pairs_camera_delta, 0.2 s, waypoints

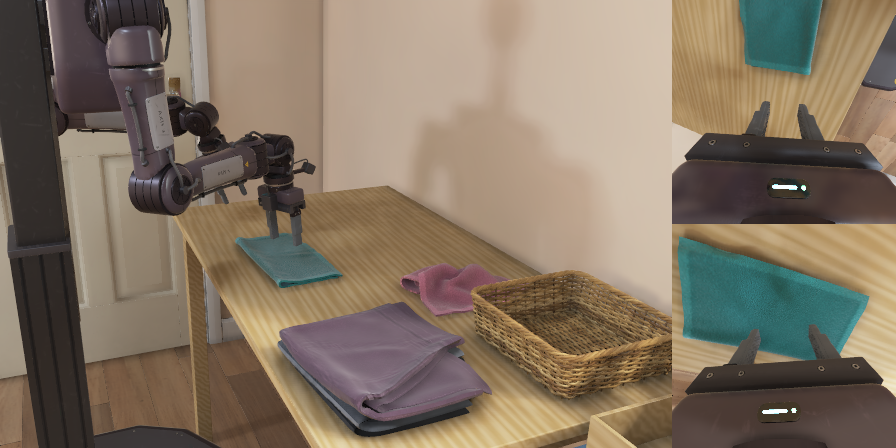R -117 29 1618, 8 93 35, 71 19 -67, 70. L -256 -74 1747, 30 84 45, -85 45 -27, 40. Base. Camera 623, 1 -95 -33

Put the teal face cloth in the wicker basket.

R: position x=-1 y=+3 z=+11 rotation rx=-0.3 ry=+6.1 rz=+3.8 | L: position x=+0 y=+0 z=+0
